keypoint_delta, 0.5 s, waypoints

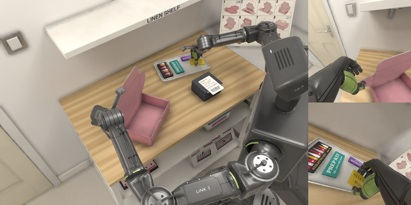R 175 993 1132, 1 100 1, -12 0 99, 44, tips 15 17 124, 21 76 125, 4 76 126, -13 72 121, -27 73 110. L -225 830 637, 20 87 46, 92 1 -40, 28, tips 15 -26 124, 21 -69 125, 4 -69 125, -13 -69 121, -27 -70 109. Base. Camera 1846, -4 77 64, 100 6 0

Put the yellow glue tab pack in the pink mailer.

R409472367515499518485500479t499522496i500488498m500492498r500499500l500500500 L499500499496501503505501499t500500500m500500500l500500500 B500500500
